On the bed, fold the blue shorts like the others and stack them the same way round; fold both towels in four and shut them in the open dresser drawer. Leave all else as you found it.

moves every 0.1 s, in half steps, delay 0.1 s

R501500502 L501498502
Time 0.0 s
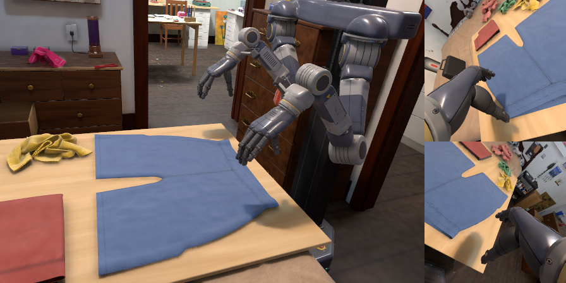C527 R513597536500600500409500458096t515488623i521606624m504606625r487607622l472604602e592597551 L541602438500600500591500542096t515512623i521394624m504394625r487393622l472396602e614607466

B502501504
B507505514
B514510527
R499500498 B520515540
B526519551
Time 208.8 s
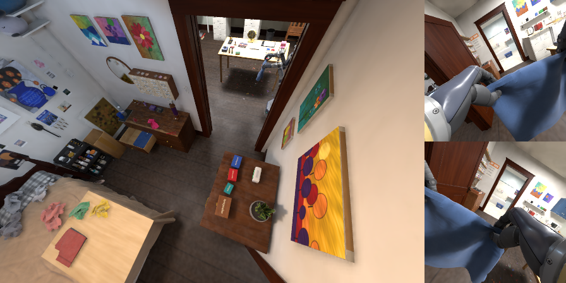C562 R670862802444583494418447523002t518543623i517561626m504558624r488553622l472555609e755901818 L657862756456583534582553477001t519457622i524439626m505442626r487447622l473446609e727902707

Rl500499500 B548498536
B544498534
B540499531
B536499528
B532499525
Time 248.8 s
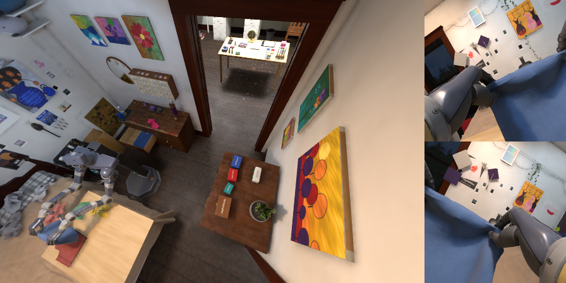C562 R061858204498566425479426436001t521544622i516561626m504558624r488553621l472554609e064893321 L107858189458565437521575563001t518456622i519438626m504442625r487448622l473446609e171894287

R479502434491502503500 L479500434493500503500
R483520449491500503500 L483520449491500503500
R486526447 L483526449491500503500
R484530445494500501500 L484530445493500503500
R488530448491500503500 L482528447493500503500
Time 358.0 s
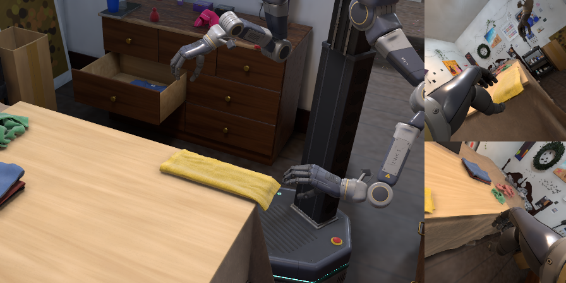C533 R484693643476597492409474468039t515520624i522574626m504574625r487575622l472577609e569688705 L568725537431567526563574476054t515488625i521419625m504419625r487418621l472416609e654657554

hold
L502498502 B500500499
L506498500 B500500498
L508498498500498500500 B500500496
L512500499500496500500 B500500494
L514498499500496500500 B500500492
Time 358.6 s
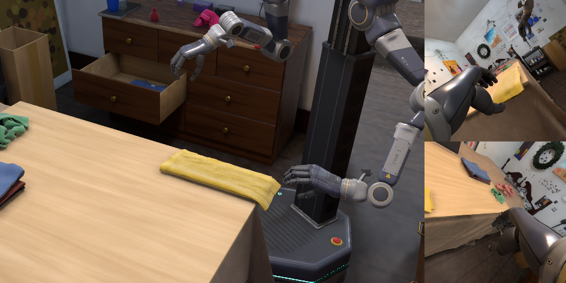C533 R484693644476597492408474469039t515520624i522574626m504574625r487575622l472577609e569688705 L568725537430567526563574476054t515488625i521419625m504419625r487418621l472416609e654657554

L516498499500496500500 B500500490
L518498499500496500500 B500500488
L522498497500496500500 B499500487
L524498495498494500500 B499501485
L528500494498494500500 B500501484
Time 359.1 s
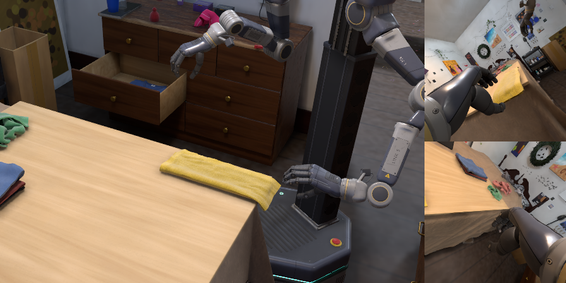C533 R483693650476597493407475473039t515520624i522574626m504574625r487575622l472577609e571688707 L568725537431567526563574476054t515488625i521419625m504419625r487418621l472416609e653657554

L530500494500494500500 B500500483
L530500494500492500500 B500500482
L532498496500492500500 B499501480
L534496494500492500500 B499501479
L537498492500492500500 B500500478
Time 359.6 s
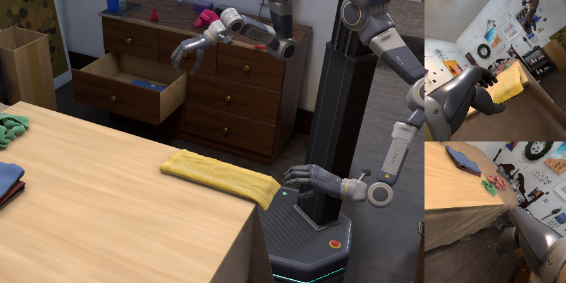C533 R483693659475597495405475481039t515520624i522574626m504574625r487575622l472577609e576688709 L568725537430567526563574476054t515488625i521419625m504419625r487418621l472416609e651656554

L539498492500492500500 B500500478
L537500492500490500500 B499500477
L538500494500490500500 B499501477
L540498494500492500500 B500501476
L541498492500492500500 B500501476
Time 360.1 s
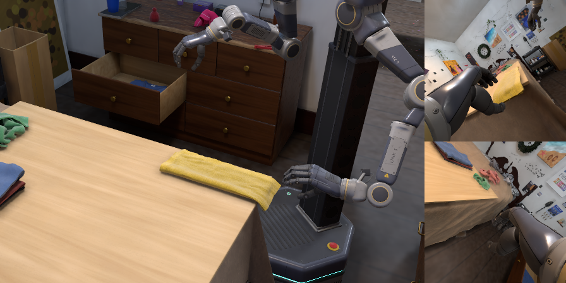C533 R484693670475597497404474489039t515520624i522574626m504574625r487575622l472577609e581688711 L568725537430567526562574476054t515488625i521419625m504419625r487418621l472416609e648655554

L539498490500490500500 B499500476
L539498492500490500500 B499500477
L538498494498492500500 B500500477
L539498492498492500500 B500501477
L537500492500492500500 B499501478
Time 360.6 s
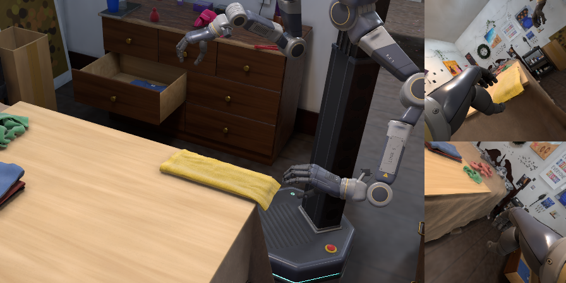C533 R486693680474597499403474497039t515520624i522574626m504574625r487575622l472577609e585688713 L568725537430567526562574476054t515488625i521419625m504419625r487418621l472416609e646654555

L535500492500492500500 B499501479
L535498492500492500500 B500500480
L534498494500492500500 B500500480
L530498496500492500500 B500500481
L526498495500494500500 B500501483
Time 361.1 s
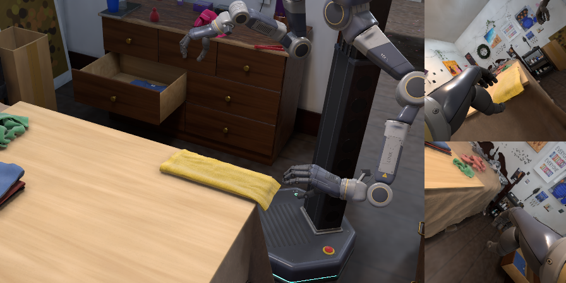C533 R489693690475597502403474506039t515520624i522574626m504574625r487575622l472577609e591688714 L568725537430567526562574476054t515488625i521419625m504419625r487418621l472416609e642653555

L526500495500494500500 B500500485
L524500495500494500500 B499500486
L522498495500496500500 B499500487
L520498497500496500500 B500501488
L516500497500496500500 B500500490
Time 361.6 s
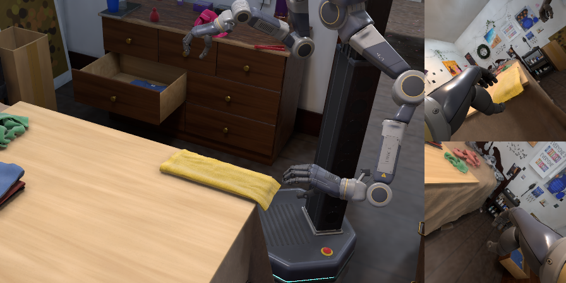C533 R491693696475597503404474511039t515520624i522574626m504574625r487575622l472577609e594688715 L568725537431567527562574476054t515488625i521419625m504419625r487418621l472416609e640653556

L510500499500496500500 B500500493
L508498500 B500500495
L508498500 B500500496
hold
hold
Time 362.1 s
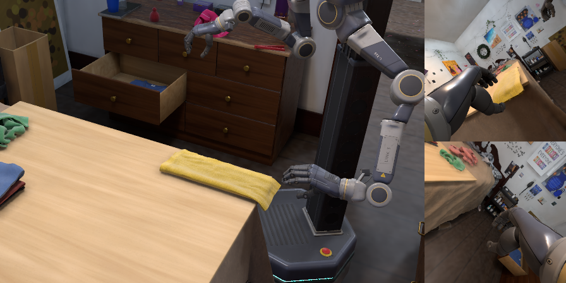C533 R492693698475597503404474513039t515520624i522574626m504574625r487575622l472577609e595688715 L568725537431567527562574476054t515488625i521419625m504419625r487418621l472416609e639653556

hold
L496504504t500501500i500499500m500499500r500499500l500499500
L490508507t500503500i500497500m500497500r500497500l500497500
L483512509500502502500l500498500
L481516509t500504500i500496500m500496500r500496500l500497500
L477518511502502502500
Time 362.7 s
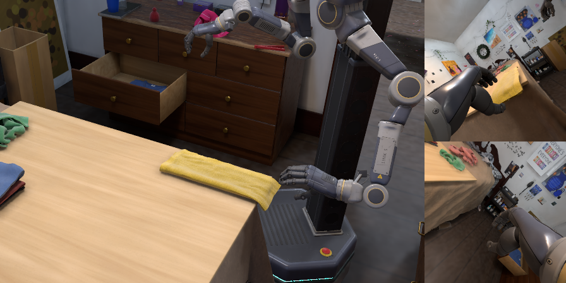C533 R492693698475597503404474513039t515520624i522574626m504574625r487575622l472577609e595688715 L566727538430566527562575476059t515490625i521416625m504416625r487416621l472413609e637654556

L475520513502502502500t500504500i500496500m500496500r500496500l500497499
L473520515500504502500
L471520514500502502500
L469520514
L469520516
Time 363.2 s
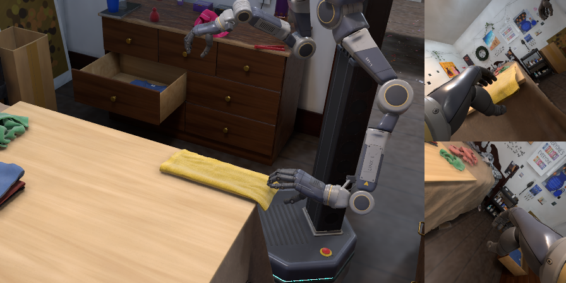C533 R492693698475597503404474513039t515520624i522574626m504574625r487575622l472577609e595688715 L558733541430565530560576475068t515494625i521412625m504412625r487411621l473412610e630660555

L471516514
L473510515t500501500i500501500r500501500l499497499
L475502515t500496500i500503500m500501500
L475496515t500499500i500501500
L481494511t500496500i500503500m500502500
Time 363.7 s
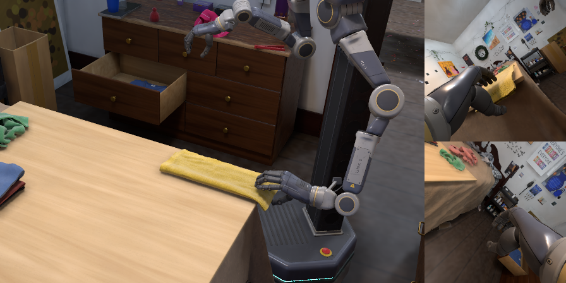C533 R492693698475597503404474513039t515520624i522574626m504574625r487575622l472577609e595688715 L550736545430565530560576475067t515494625i521413625m504412625r487412621l473412610e626663555

L485492509t500501500i500499500m500501500
Ll500498499
hold
hold
L500498502
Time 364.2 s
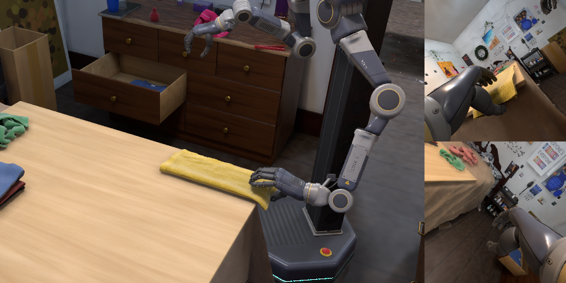C533 R492693698475597503404474513039t515520624i522574626m504574625r487575622l472577609e595688715 L547735546430565530560576475065t515494625i521413625m504413625r487412621l474414610e626663555

L500498502500500502500t500501500i500501500r500502500l499498499
L500498500502502508500t500497500i500503500m500501500r500507500l499503499
L502500500505502512500t500498500i500502500r500502500l499498499
L504500500507500514500i500502500r500505500l499502499
L504498500507500516500t501492500i500505500m500503500r500504500l499502499
L504494500503500512500t500500499i500501500m500501500r500502500l500502500
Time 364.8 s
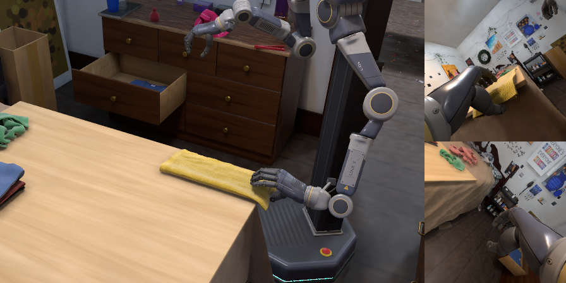C533 R492693698475597503404474513039t515520624i522574626m504574625r487575622l472577609e595688715 L547735546424556532552583478062t515492625i521415625m504414625r487417622l473416609e620668557

L504490500t500495500i500504500m500503500r500503500l500503500
L506486498500500502500t499500500i500501500m500503500r500498500l500498500
L508484500t500495500i500503500m500501500r500503500l500503500
L508482500t500498500i500502500m500503500r500501500l500501500
L508482498t500496500i500502500m500501500r500505500l500505500
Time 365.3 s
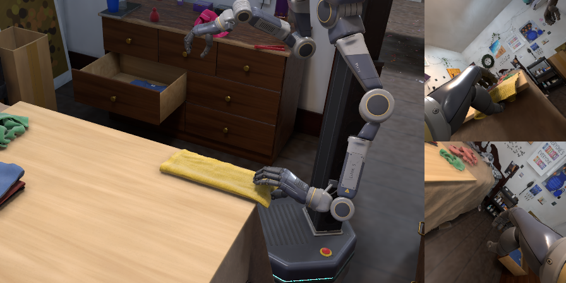C533 R492693698475597503404474513039t515520624i522574626m504574625r487575622l472577609e595688715 L548732546422553533548585479053t515486625i521420625m504417625r487420622l473419609e622666556

L506484500t501491499i500505500m500504499r500504500l500504500
L504486502t500496500i500505500m500505500r500504500l500504500
L500488502t500497500i500505500m500505500
L498490502t499498500i500505500m500505500r500504500l500503500
L498492502m500505500r500503500
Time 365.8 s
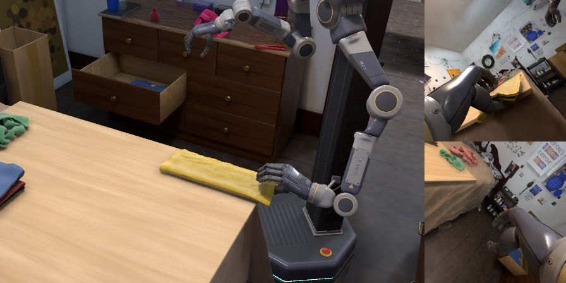C533 R492693698475597503404474513039t515520624i522574626m504574625r487575622l472577609e595688715 L548728546422553533548585479040t515480624i521426625m504424625r487425622l473424609e626664556

L498494502t500498500i500501500m500501500r500505500l500504500
Lt501492499i500503500m500502500r500504500l500505500
Lt500498500i500501500m500501500r500504500
L502498502t501493498i500505499m500503499r500503500l500504500
Lt500503500i500499500m500501500r500497500l500497500
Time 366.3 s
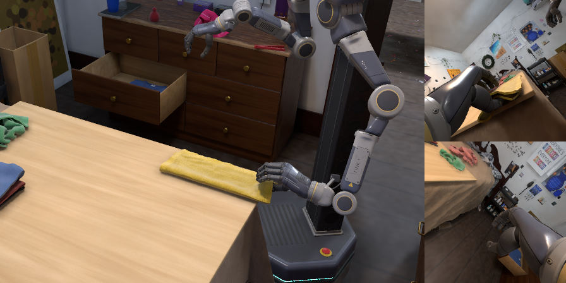C533 R492693698475597503404474513039t515520624i522574626m504574625r487575622l472577609e595688715 L548728546422553533548585479031t515475624i521430625m504428625r487432622l473430609e626664556

hold
Lt499505501r500496500l500496500
hold
hold
hold
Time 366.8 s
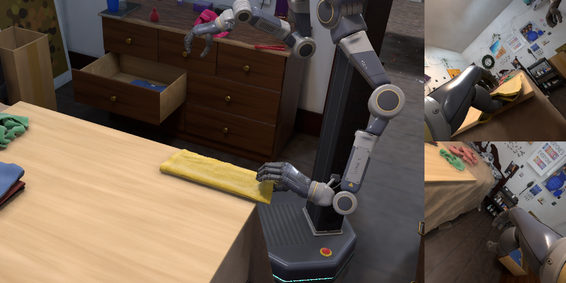C533 R492693698475597503404474513039t515520624i522574626m504574625r487575622l472577609e595688715 L548727546422553533548585479033t515478624i521429625m504428625r487428622l473427609e626664556

hold
Lt500499500r500501500l500501500
L500500502t500497500i500501500r500506500l500505500
L500502504t501492499i500503500m500502500
L502504504t500496500i500504500m500505500r500504500
L502504502500500498500t500497500i500504500r500504500l500504500
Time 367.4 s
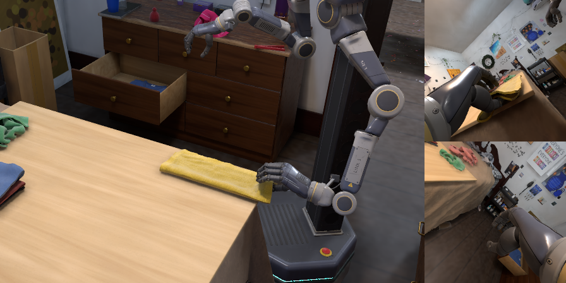C533 R492693698475597503404474513039t515520624i522574626m504574625r487575622l472577609e595688715 L548728546422553533548585479026t516472624i521432625m504430625r487434622l473431609e626664556

Lt499498501i500505500m500505500
L502502502i500505500m500505500r500505500l500505500
Lt500496500i500505500m500505500
L502502502t500495500i500505500m500505500r500505500l500505500
L504502500t500495500i500505500m500505500l500504500
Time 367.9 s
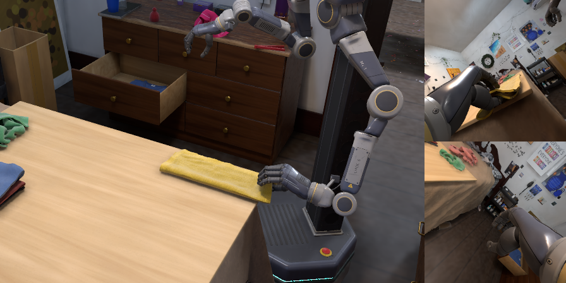C533 R492693698475597503404474513039t515520624i522574626m504574625r487575622l472577609e595688715 L548729546422553533549585479016t515469624i521439625m504438625r487439622l473437609e625664556

L504502500t500495500m500504500
Lt500495498i500503499m500501499r500505500l500505500
Lt501489496i500506498m500503499r500506500l500506500
Lt502484494i499509497m500505498
hold
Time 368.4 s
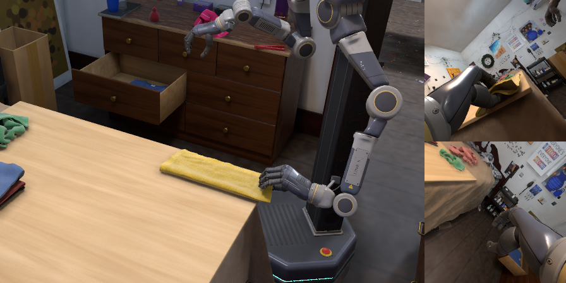C533 R492693698475597503404474513039t515520624i522574626m504574625r487575622l472577609e595688715 L549730546422553533549585479004t515462623i521444625m504442625r487447622l472445609e625665556

hold
hold
Lt502486495
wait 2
L504490498498500498500t502485495i500508497
L510478497496500494500
L514470497497500490500
